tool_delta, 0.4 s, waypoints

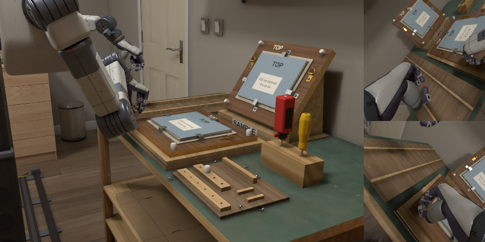R -178 405 1413, 0 100 0, 69 0 72, 10, tips 15 33 125, 24 57 126, 6 59 125, -10 42 56, -22 42 51. L -207 291 1602, 0 100 0, -100 0 -1, 5, tips 18 -33 106, 18 -61 108, 6 -43 74, -10 -40 66, -21 -39 60. Base. Camera 493, 0 30 95, 100 0 0

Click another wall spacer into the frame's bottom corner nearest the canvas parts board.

R500499502499499500490t501512496i499494498m500495498r500499501l500500500 L500500500500500500501t500500500i500500500m500499500r500500500l500500500
